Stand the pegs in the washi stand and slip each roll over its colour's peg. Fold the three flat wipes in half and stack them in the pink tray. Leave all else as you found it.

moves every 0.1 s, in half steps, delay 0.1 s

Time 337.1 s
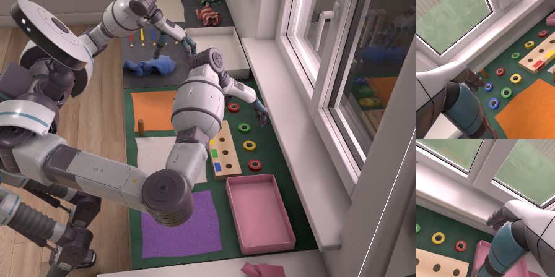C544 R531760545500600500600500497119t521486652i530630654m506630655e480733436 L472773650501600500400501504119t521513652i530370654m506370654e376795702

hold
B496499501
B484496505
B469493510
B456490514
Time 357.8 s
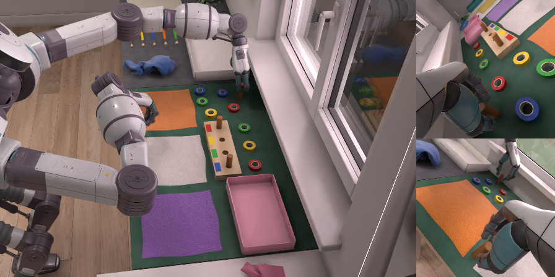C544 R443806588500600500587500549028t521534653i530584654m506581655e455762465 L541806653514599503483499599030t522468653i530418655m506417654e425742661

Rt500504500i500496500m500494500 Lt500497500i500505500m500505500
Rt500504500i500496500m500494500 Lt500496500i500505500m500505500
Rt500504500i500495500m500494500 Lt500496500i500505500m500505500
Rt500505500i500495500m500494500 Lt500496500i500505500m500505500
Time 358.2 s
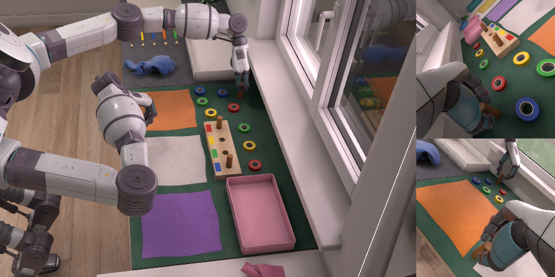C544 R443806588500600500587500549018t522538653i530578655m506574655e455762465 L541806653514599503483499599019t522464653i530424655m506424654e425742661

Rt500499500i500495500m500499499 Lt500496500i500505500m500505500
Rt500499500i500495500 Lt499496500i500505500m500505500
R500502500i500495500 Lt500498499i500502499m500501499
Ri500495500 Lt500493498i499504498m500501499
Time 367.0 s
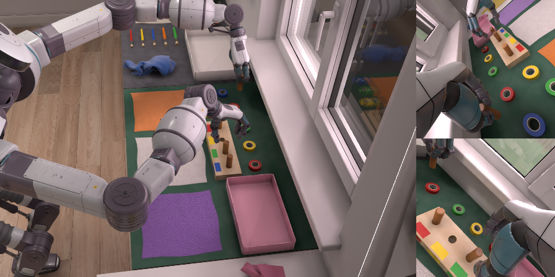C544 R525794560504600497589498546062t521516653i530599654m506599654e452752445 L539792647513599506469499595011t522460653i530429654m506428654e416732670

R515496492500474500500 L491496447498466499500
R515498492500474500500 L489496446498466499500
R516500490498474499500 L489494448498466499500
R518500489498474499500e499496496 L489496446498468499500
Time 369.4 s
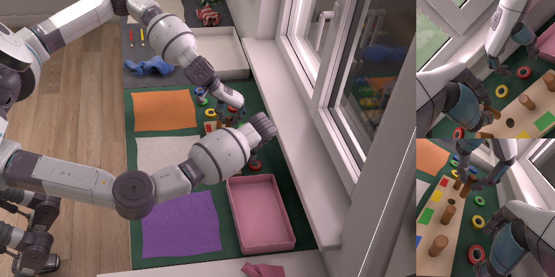C544 R550806549507600498518500598062t521516653i530599654m506599654e454761461 L524793579500599513400500496011t522460653i531429654m505428654e424713656

R502518499 L492520491e505510497
R502508499
R502502501 L500504500
hold
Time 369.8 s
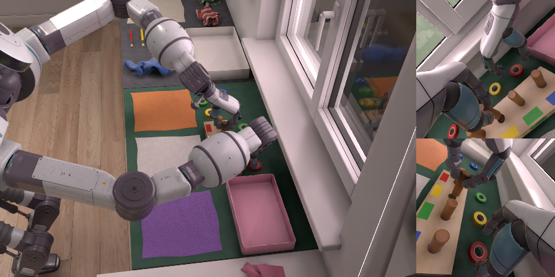C544 R551809549507600498518500598062t521516653i530599654m506599654e454763461 L522796577500599513400500497011t522460653i531429654m505428654e424714656

hold
L498504501499500502500
L496508501
L496510501499500502500
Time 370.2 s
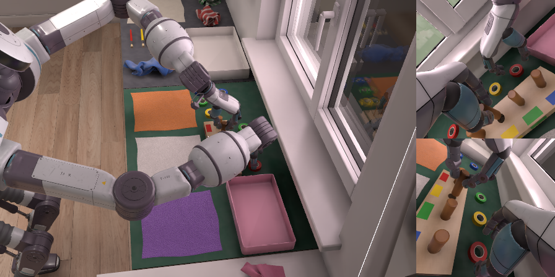C544 R551809549507600498519500598062t521516653i530599654m506599654e454763461 L522796577499599513400499497011t522460653i531429654m505428654e424714656

L498510501499500502500
L498508501
L498508501
L500510500
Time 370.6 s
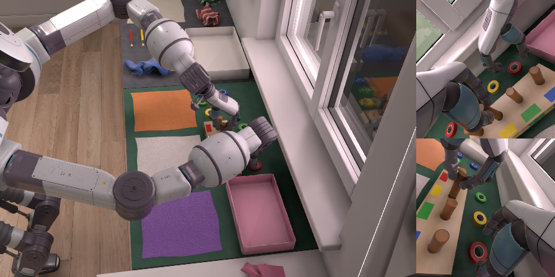C544 R551809549507600498519500598062t521516653i530599654m506599654e454763461 L521798577498599512400498497011t522460653i531429654m505428654e424715656

L500510500
L500510500
L500510500
L500510500
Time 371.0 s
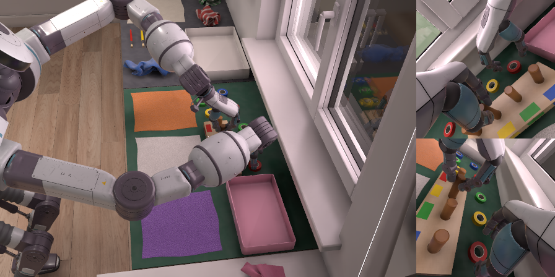C544 R551809549507600498519500598062t521516653i530599654m506599654e454763461 L521800577498599512400498497011t522460653i531429654m505428654e425716656

L500510500
L500510500
L500510500
L500510500
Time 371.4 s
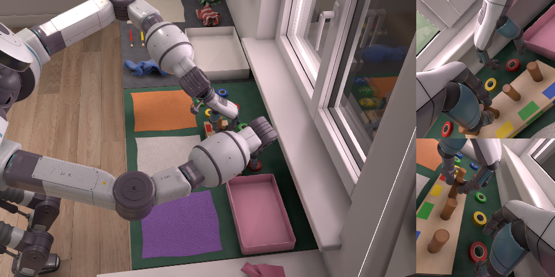C544 R551809549507600498519500598062t521516653i530599654m506599654e454763461 L521803577498599512400498497011t522460653i531429654m505428654e425717656

L500510500
L500510500
L500510500
hold
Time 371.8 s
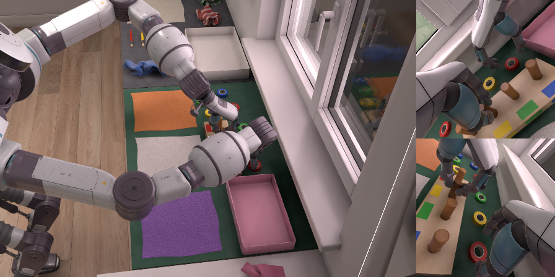C544 R551809549507600498519500598062t521516653i530599654m506599654e454763461 L521804577498599512400499497011t522460653i531429654m505428654e426718656

L500506500
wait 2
Lt500491498i499504499m501505498
L500504500t500497499i500501499m500502499
Lt500501500i500499500m500499500
L500502500
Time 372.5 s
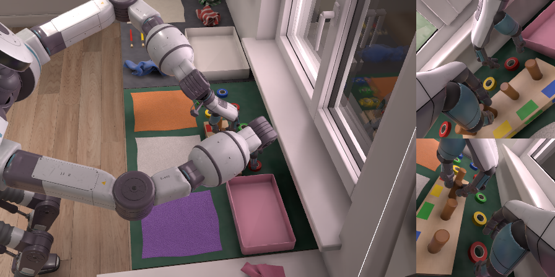C544 R551809549507600498519500598062t521516653i530599654m506599654e454763461 L521805577498599512400499497013t522461653i531429654m505427654e426718656

Li500499500m500499500
L498498499t500501500i500499500m500499500
Lt500503500i500496500m500497500
Lt500507500i500490500m500491500
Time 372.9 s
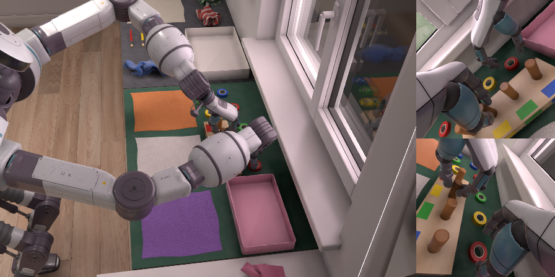C544 R551809549507600498519500598062t521516653i530599654m506599654e454763461 L521805577498599512400498497017t522463653i531427654m505425655e426718656

Lt500509500i500487501m500488500
Lt500510500i499487501m500488500
Lt499511500i499489500m500490500
Lt499511500i500489500m500490500
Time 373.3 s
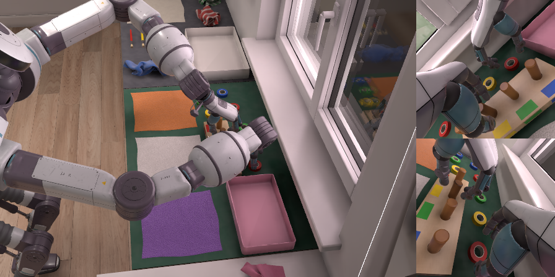C544 R551809549507600498519500598062t521516653i530599654m506599654e454763461 L521805577498599512400498497044t522475653i530411655m505410655e426718656

Lt500510500i500490500m500491500
hold
Lt500502500
L500498500
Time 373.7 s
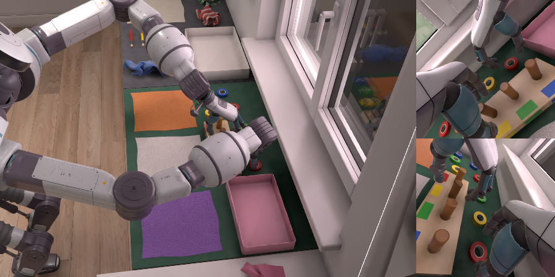C544 R551809549507600498519500598062t521516653i530599654m506599654e454763461 L521805577498599512400498497062t521484653i530401655m505401655e426718656

L500492500
L500482500
L500470500
L499460502e491490508
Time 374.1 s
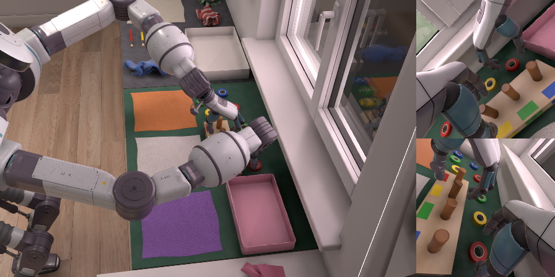C544 R551809549507600498519500598062t521516653i530599654m506599654e454763461 L521801577498599512400498497062t521484653i530401655m505401655e425716656

L498452506498500499500
L497450510496500499500
L495452515494502498500
L493462517494502498500
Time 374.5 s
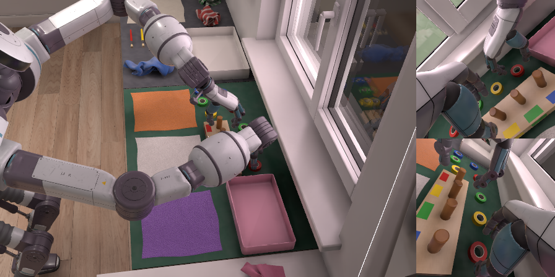C544 R551809549507600498518500598062t521516653i530599654m506599654e454763461 L520790579499600510400500497062t521484653i530401655m505401655e421712660

L493474515494500498500
L497482510
L498492506498500501500
L499498502
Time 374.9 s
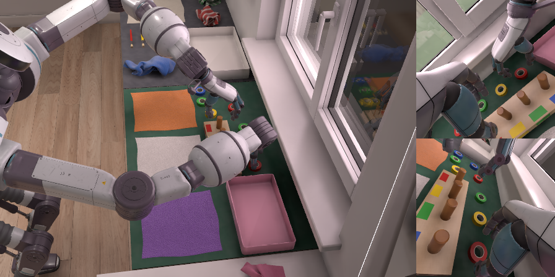C544 R551809549507600498519500598062t521516653i530599654m506599654e454763461 L519786581500600507400500498062t521484653i530401655m505401655e418711663

hold
hold
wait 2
L501498504
L501494511502498499500
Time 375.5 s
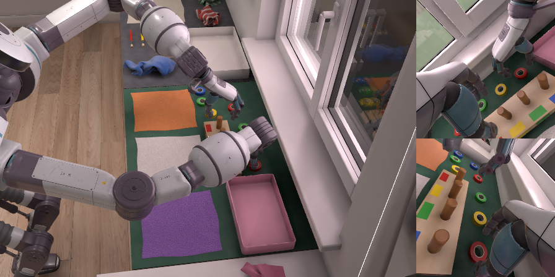C544 R551809549507600498519500598062t521516653i530599654m506599654e454763461 L519786581500600507400500498062t521484653i530401655m505401655e418711663

L500492519
L499490523502498499500
L499488529502496501500
L498484535504496499500
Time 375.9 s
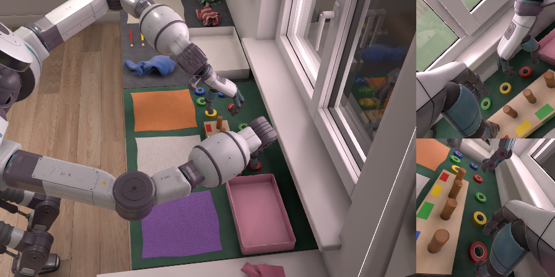C544 R551809549507600498519500598062t521516653i530599654m506599654e454763461 L519784586500600509400500495062t521484653i530401655m505401655e416710665

L498482541504496499500e479482514
L497480545504494499500e478474512
L497476549504494499500e474476515
L496474555504494499500e471480518
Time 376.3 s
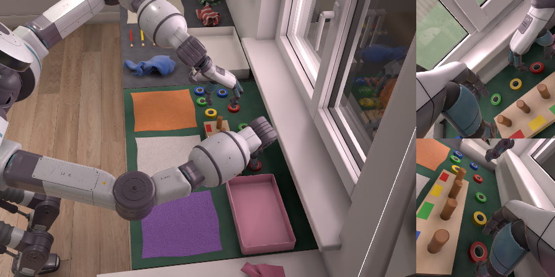C544 R551809549507600498519500598062t521516653i530599654m506599654e454762461 L519780596501599512400502492062t521484653i530401655m505401655e411706668

L492474560504492499500e469480520
L491472564504492499500e466480521
L489468570506492500500e462476522
L486468573506490500500e460474521
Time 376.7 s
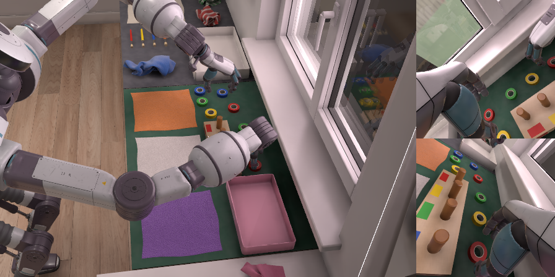C544 R551809549507600498519500598062t521516653i530599654m506599654e454763461 L516774610500599515401502486062t521484653i530401655m505401655e403702673

L483466574504490499500e457478524
L480466578504490499500e454482526
L477466581504490499500e450482527
L473466582504488499500e448482526
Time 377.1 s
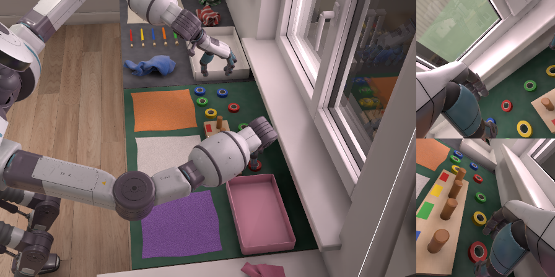C544 R551809549507600498519500598062t521516653i530599654m506599654e454763461 L512767627500598518402504479062t521484653i530401655m505401655e393697678

L468466582504488501500e448486526
L466468584502488501500e444484525
L464470583502488501500e442488526
L460472584501488502500e442494526
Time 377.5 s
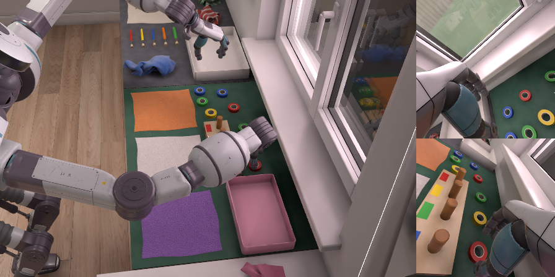C544 R551809549507600498519500598062t521516653i530599654m506599654e454763461 L505760645499598519405505470062t521484653i530401655m505401655e381695684

L456474583499488502500e440496526
L455478580498488501500e437500527
L451480577498488501500e440504526
L448486574497488503500e440510526
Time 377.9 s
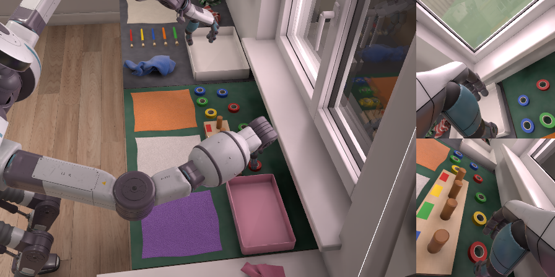C544 R551809549507600498519500598062t521516653i530599654m506599654e454763461 L494755662497599517408503462062t521484653i530401655m505401655e367695690

L447490570495490503500e440516526
L448496566495490503500e440518524
L448500561493490504500e443520522
L448504555493492504500e445524521
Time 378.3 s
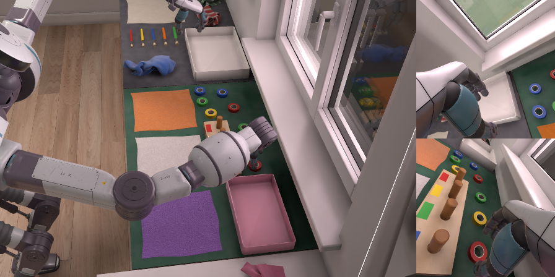C544 R551809549507600498519500598062t521516653i530599654m506599654e454763461 L483754676494599511411500455062t521483653i530401655m505401655e353700696

L449508549491494503500e445530521
L452512542491494503500e450536520
L453516536488494505500e457538518
L456520528488496505500e459542517
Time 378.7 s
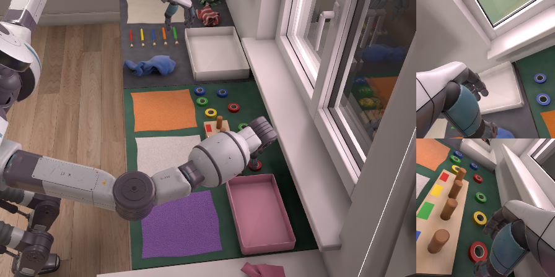C544 R551809549507600498519500598062t521516653i530599654m506599654e454763461 L472757684492600503413494452062t521484653i530401655m505401655e342708700

L459524523489498503500e462544515
L466524517489498501500e466548515
L473520513489498501500e473548513
L481520509492498500500e480548511
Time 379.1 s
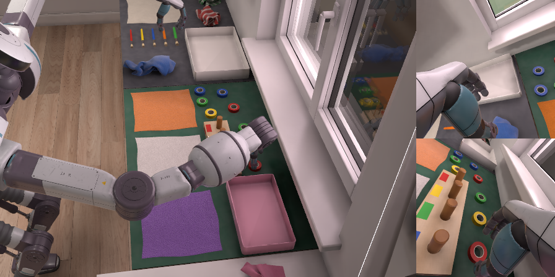C544 R551809549507600498519500598062t521516653i530599654m506599654e454763461 L465762688492599494413490451062t521484653i530401655m505401655e335719704

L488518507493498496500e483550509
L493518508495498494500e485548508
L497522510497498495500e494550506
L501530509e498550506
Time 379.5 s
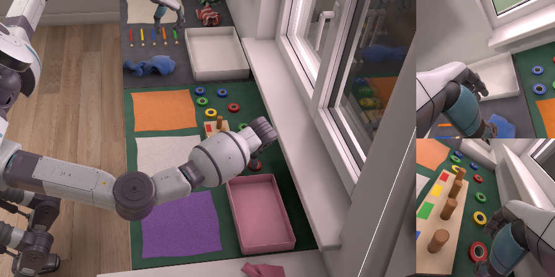C544 R551809549507600498519500598062t521516653i530599654m506599654e454763461 L463766689496599490414491451062t521484653i530401655m505401655e332731706

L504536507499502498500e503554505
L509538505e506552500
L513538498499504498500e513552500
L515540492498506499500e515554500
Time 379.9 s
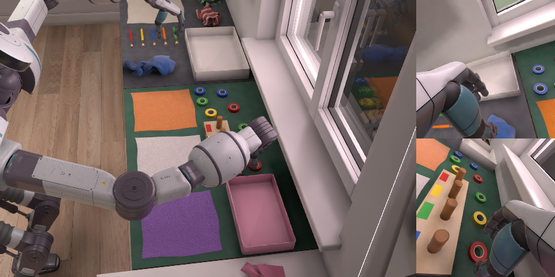C544 R551809549507600498519500598062t521516653i530599654m506599654e454763461 L465773689497599489413492452062t521484653i530401655m505401655e333742706

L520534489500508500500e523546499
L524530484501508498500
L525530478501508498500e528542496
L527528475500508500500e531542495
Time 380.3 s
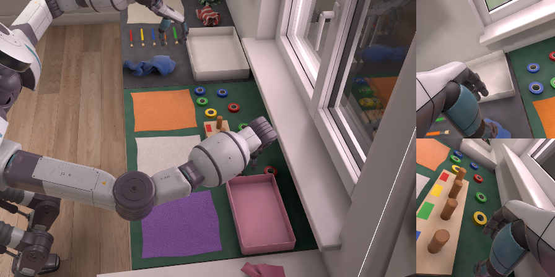C544 R551809549507600498519500598062t521516653i530599654m506599654e454763461 L470780686497599489410493458062t521484653i530401655m505401655e338752706

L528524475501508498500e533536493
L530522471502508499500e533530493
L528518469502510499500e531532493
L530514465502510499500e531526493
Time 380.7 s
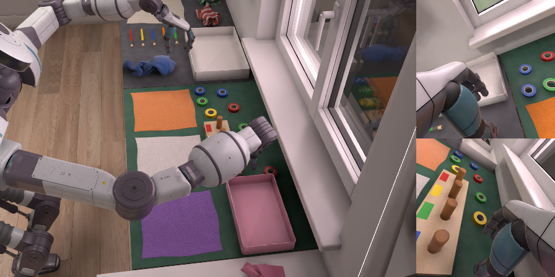C544 R551809549507600498519500598062t521516653i530599654m506599654e454763461 L476785680497599490407494464062t521484653i530401655m505401655e345760704

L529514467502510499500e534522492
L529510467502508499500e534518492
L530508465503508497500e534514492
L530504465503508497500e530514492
